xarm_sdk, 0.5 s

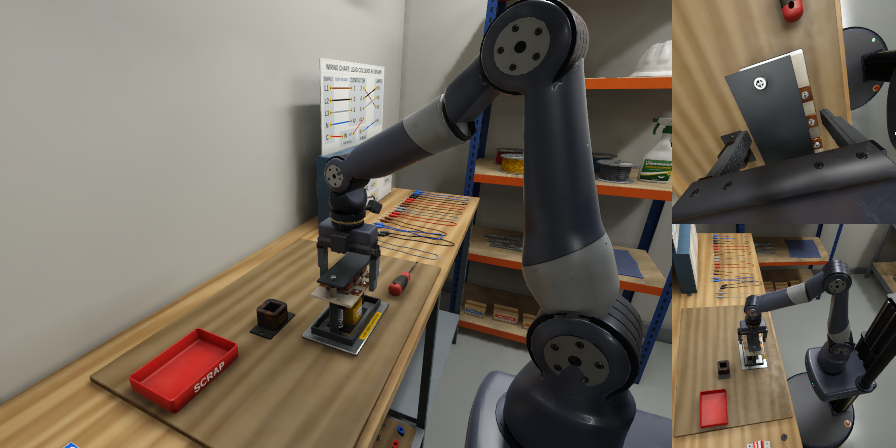R 445 -118 121, 0 0 -100, -100 4 0, 101. Base. Camera 194 477 489, 39 -85 -36, -91 -42 -1
arm.set_servo_cartesian([444.7, -117.8, 121.1, 179.9, 0.0, -92.3])
arm.set_gripper_position(779)
base.move(0.0, 0.0, 0.0)

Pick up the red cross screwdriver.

arm.set_servo_cartesian([444.0, -119.6, 149.3, 179.8, 0.0, -92.3])
arm.set_gripper_position(787)
